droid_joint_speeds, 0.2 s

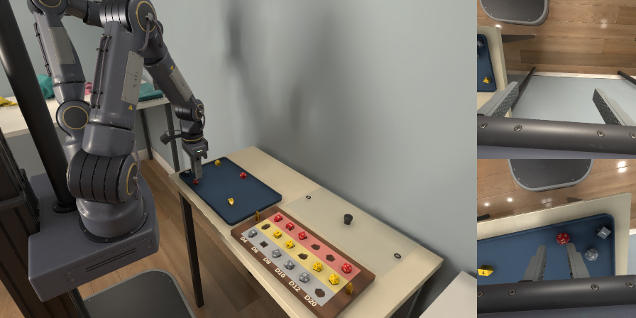R joints -56 47 -27 115 5 33 34, 348 -3 839, 0 0 -100, 6 100 0, 29. L joints -12 2 -20 103 -20 73 -3, 371 330 1038, 0 0 -100, 0 100 0, 110. Torso joints 486. Base. Camera 32 -793 1363, 46 74 -49, 84 -53 -2

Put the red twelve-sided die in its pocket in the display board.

[-0.02, 0.12, 0.09, -0.04, 0.02, -0.07, 0.02, 0.73, 0.00, 0.00, 0.00, 0.00, 0.00, 0.00, 0.00, 0.00, 0.000, 0.000, 0.000, 0.00]
